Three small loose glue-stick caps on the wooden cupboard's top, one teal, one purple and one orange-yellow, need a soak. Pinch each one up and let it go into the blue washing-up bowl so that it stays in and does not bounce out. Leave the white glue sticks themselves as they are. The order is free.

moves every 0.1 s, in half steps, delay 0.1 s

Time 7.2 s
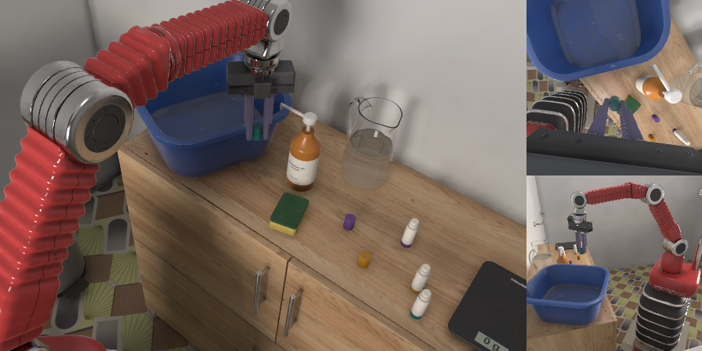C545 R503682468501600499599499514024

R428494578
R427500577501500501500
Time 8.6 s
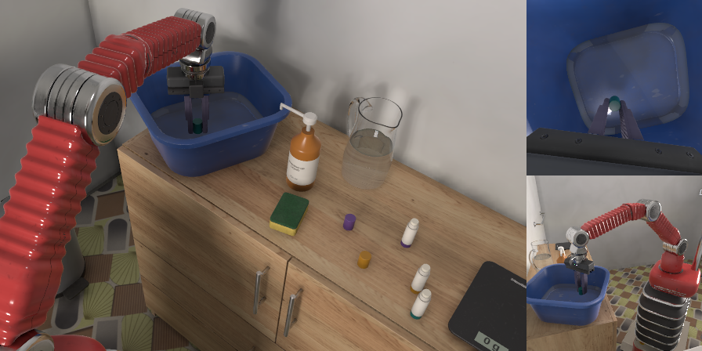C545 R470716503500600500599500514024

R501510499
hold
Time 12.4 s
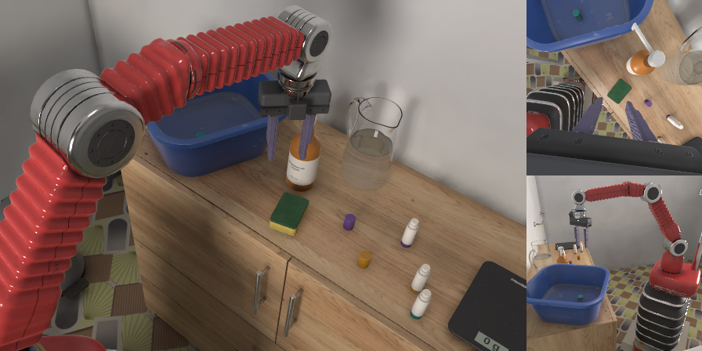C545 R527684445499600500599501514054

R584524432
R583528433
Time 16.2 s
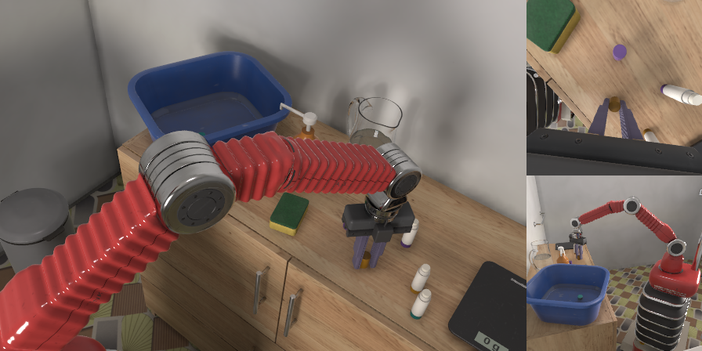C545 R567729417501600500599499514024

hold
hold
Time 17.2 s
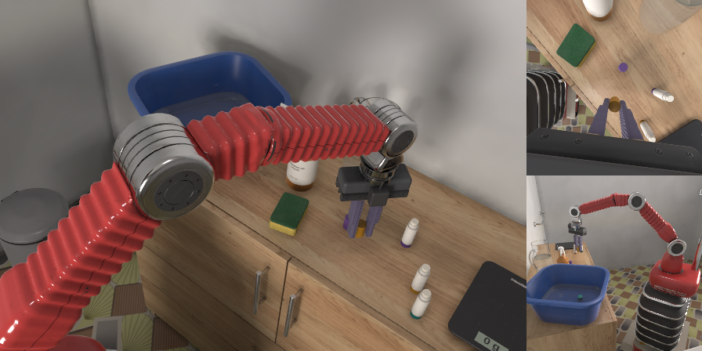C545 R559705425501600500599499514024

R428440561
R426444564
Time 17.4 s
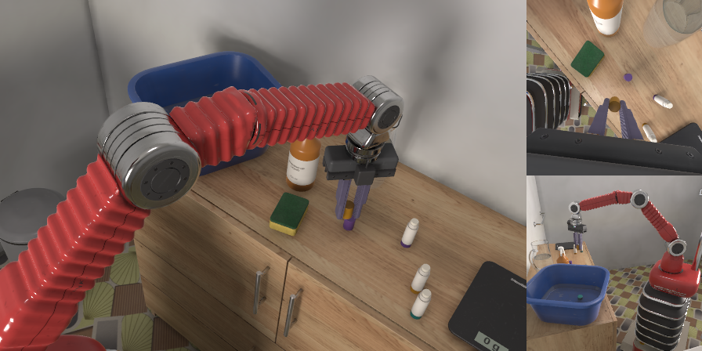C545 R551699431501600500599499514024

R423452567
R421456568
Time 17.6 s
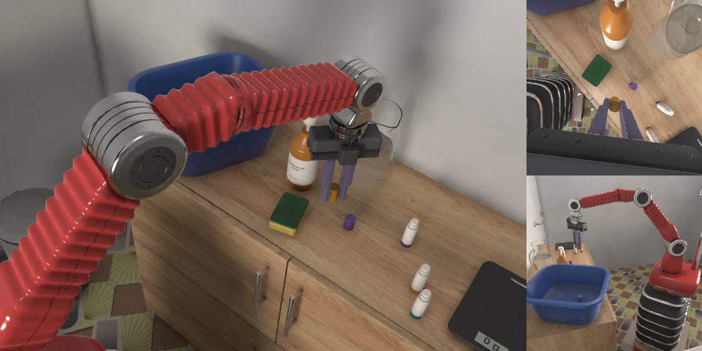C545 R543694438501600500599499514024

R420462570
R421464571
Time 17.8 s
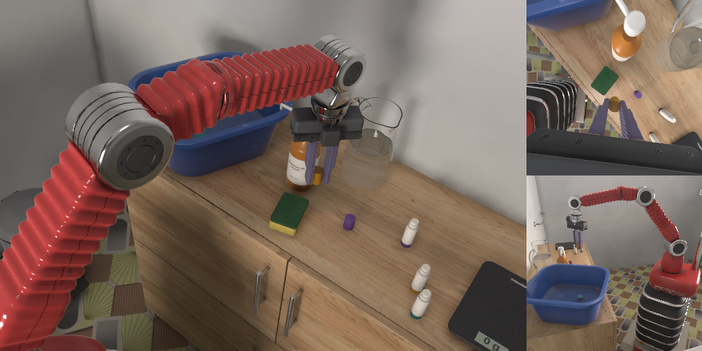C545 R534690445501600500599499514024

R418468571
R418472571
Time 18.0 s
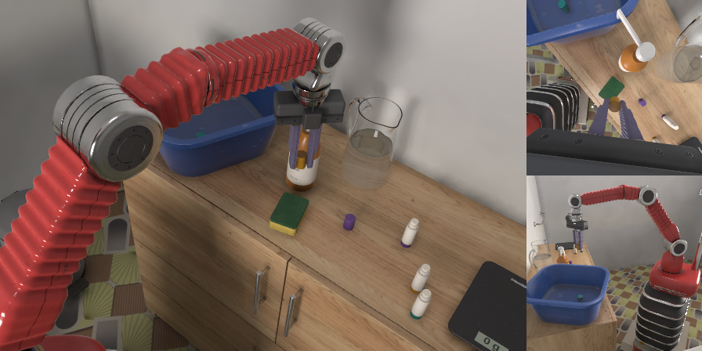C545 R526686452501600500599499514024

R417476572
R417480572
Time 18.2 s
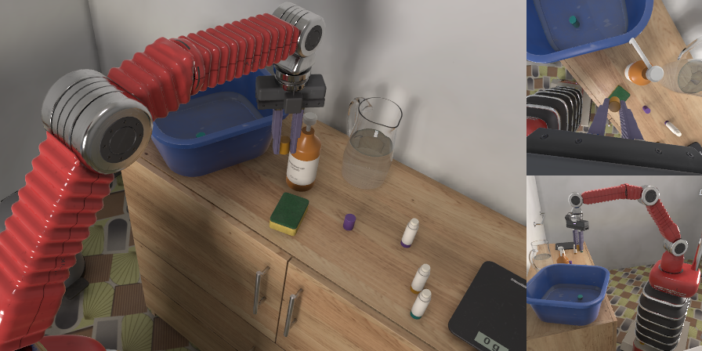C545 R517684460501600500599499514024

R416484574
R416486574
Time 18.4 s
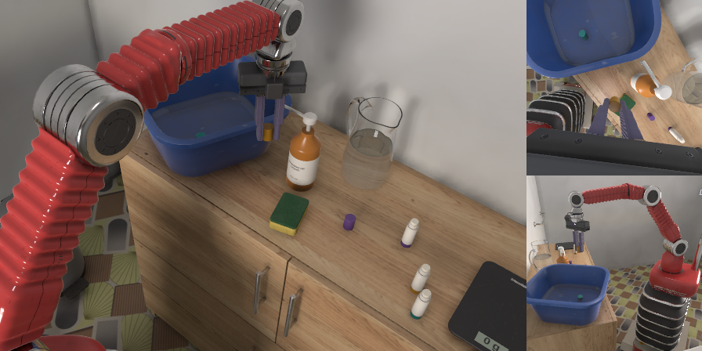C545 R508682468501600500599499514024

R417490572500500503500
R417496572
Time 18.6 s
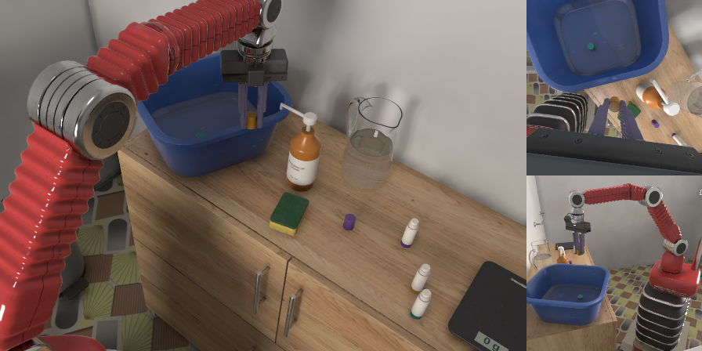C545 R499681475501600499599499514024

R414500572
R414506572
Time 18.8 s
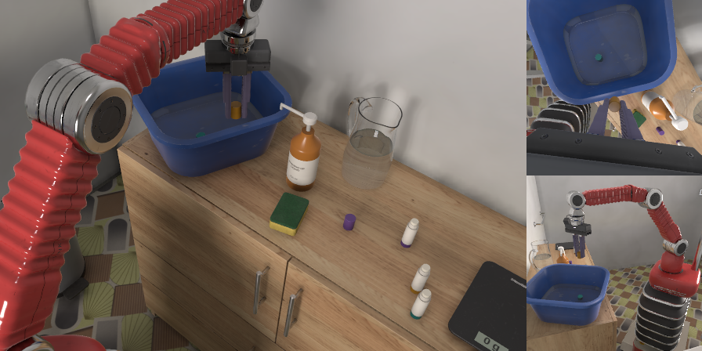C545 R490682483500600499599500513024

R417512572
R418522571
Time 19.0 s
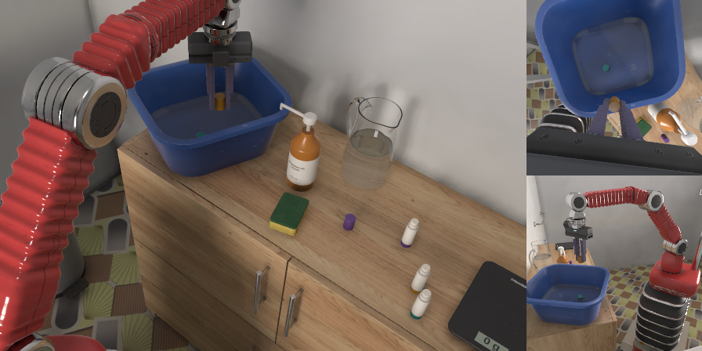C545 R481683490500600499599500514024

R420532570
R424544565
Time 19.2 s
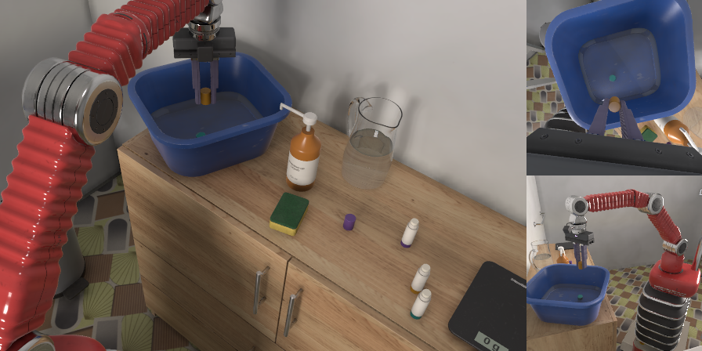C545 R473686498500600499599500514024

R436562557
R446576547503500503500
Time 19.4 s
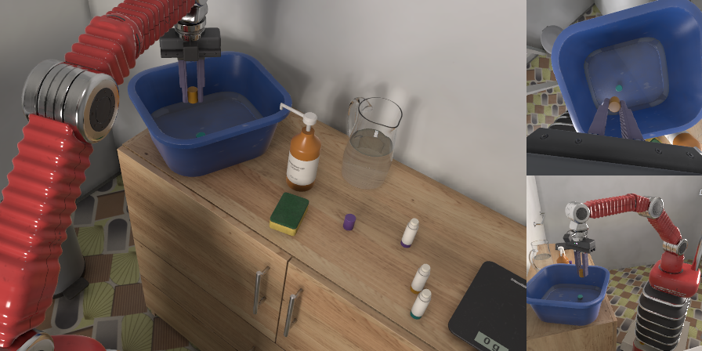C545 R465693504500600499599500514024

R461586532
R479584518
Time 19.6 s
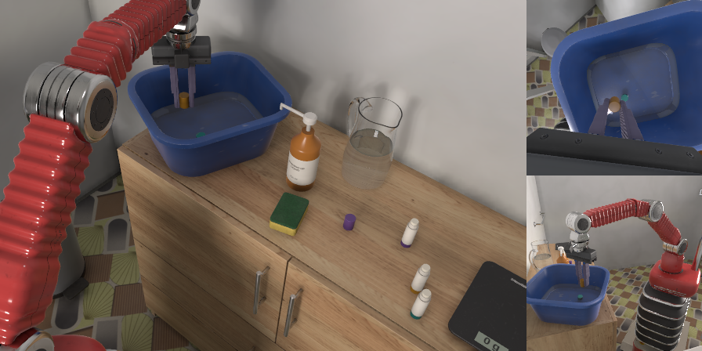C545 R462700507499600499599501514024

R491574508
R497558503
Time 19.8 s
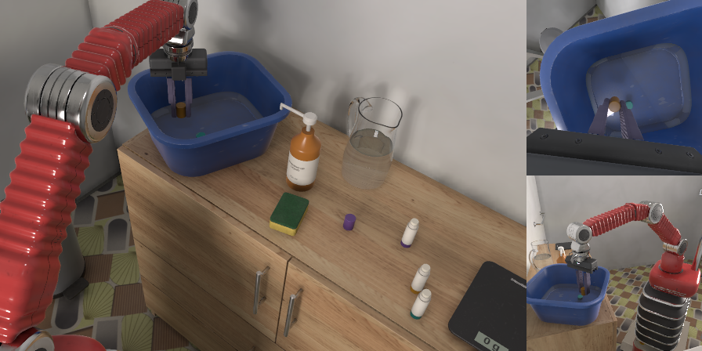C545 R460710509499600500599501514024

R500540500
R500526500
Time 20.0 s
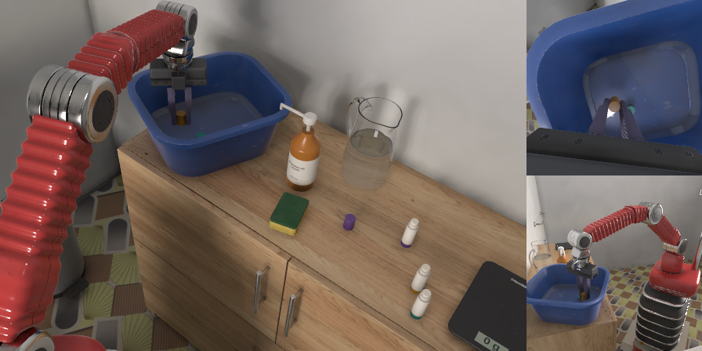C545 R459715509499600500599501514024

R500510500
hold
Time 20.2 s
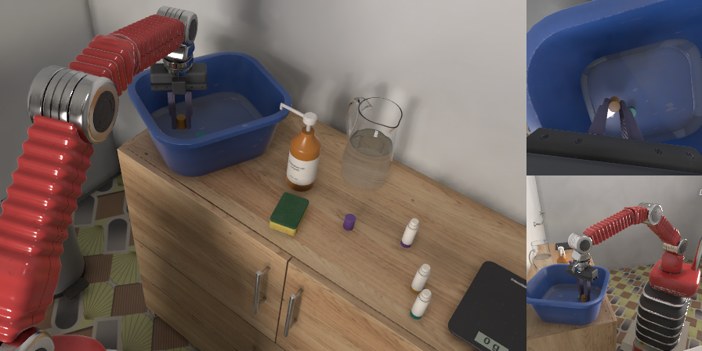C545 R459717509499600500599501514024

hold
hold
R501498499500500500530
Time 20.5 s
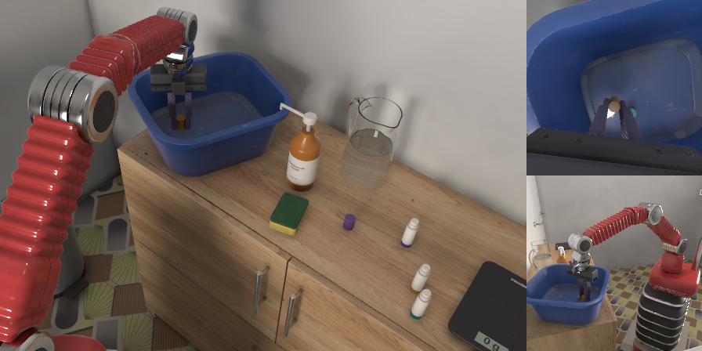C545 R459717509499600500599501514024

hold
hold
hold
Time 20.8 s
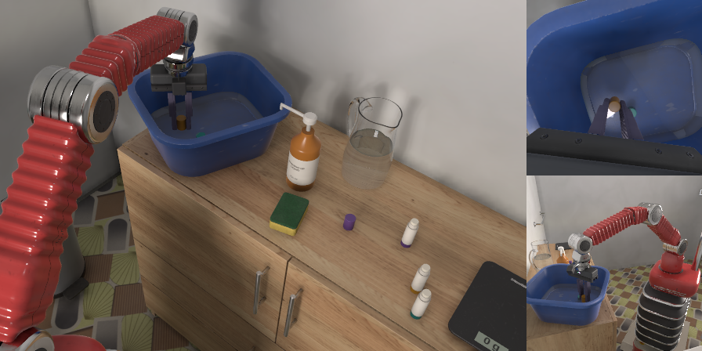C545 R460717509499600500599501514024

hold
hold
